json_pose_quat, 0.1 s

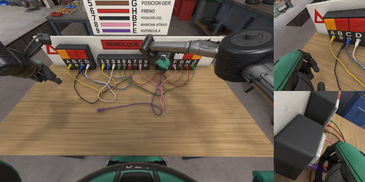R 623 -153 31, 20 -1 -98, -6 -100 0, 1, tips 18 35 106, 19 56 108, 7 45 63, -10 43 56, -22 42 51. L 435 351 139, 19 -16 -97, -64 -77 0, 13, tips 17 -27 106, 18 -67 108, 6 -44 74, -10 -41 66, -22 -39 59. Base. Head 0 46. Camera 129 0 450, 61 0 -79, 0 -100 0
{"right": {"position": [0.623, -0.153, 0.031], "rotation": [0.001, 0.994, -0.032, 0.101], "gripper": 0.001, "thumb": [0.018, 0.035, 0.106], "index": [0.019, 0.056, 0.108], "middle": [0.007, 0.045, 0.063], "ring": [-0.010, 0.043, 0.056], "little": [-0.022, 0.042, 0.051]}, "left": {"position": [0.435, 0.351, 0.139], "rotation": [0.042, 0.934, -0.335, 0.117], "gripper": 0.013, "thumb": [0.017, -0.027, 0.106], "index": [0.018, -0.067, 0.108], "middle": [0.006, -0.044, 0.074], "ring": [-0.010, -0.041, 0.066], "little": [-0.022, -0.039, 0.059]}, "base": [0.000, 0.000, 0.000], "head": [0.000, 0.799]}

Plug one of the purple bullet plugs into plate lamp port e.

{"right": {"position": [0.629, -0.153, 0.031], "rotation": [0.001, 0.994, -0.029, 0.101], "gripper": 0.000, "thumb": [0.019, 0.044, 0.102], "index": [0.020, 0.047, 0.103], "ring": [-0.010, 0.043, 0.055], "little": [-0.021, 0.042, 0.051]}, "left": {"ring": [-0.010, -0.041, 0.065], "little": [-0.021, -0.039, 0.060]}}
